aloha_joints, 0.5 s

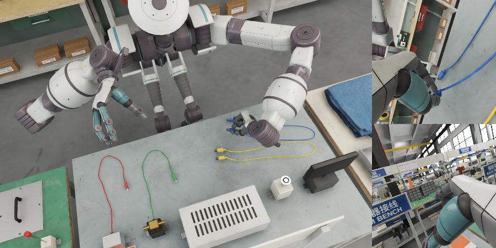R joints 128 59 -47 132 43 -96 112, 689 -239 483, 78 37 -50, 58 -73 37, 119, tips 21 -14 152, 30 130 154, 6 130 155. L joints 143 47 -113 101 144 -104 -164, 580 179 67, -29 -49 -82, 90 -43 -6, 0, tips 21 -45 152, 24 -73 153, 9 -56 79. Torso joints 270. Camera 1209 -164 1214, -53 11 -84, 31 95 -8
[2.497, 0.816, -1.966, 1.764, 2.519, -1.814, -2.870, 0.00, 0.021, -0.045, 0.152, 0.024, -0.073, 0.153, 0.009, -0.056, 0.079, 2.242, 1.038, -0.814, 2.300, 0.745, -1.671, 1.961, 1.00, 0.021, -0.014, 0.152, 0.030, 0.130, 0.154, 0.006, 0.130, 0.155, 0.270]

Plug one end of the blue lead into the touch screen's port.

[2.458, 0.917, -1.762, 1.739, 2.372, -1.498, -2.625, 0.00, 0.026, -0.075, 0.139, 0.030, -0.043, 0.140, 0.009, -0.055, 0.078, 2.241, 1.040, -0.814, 2.302, 0.745, -1.671, 1.962, 1.00, 0.021, -0.014, 0.152, 0.030, 0.130, 0.154, 0.006, 0.130, 0.155, 0.270]
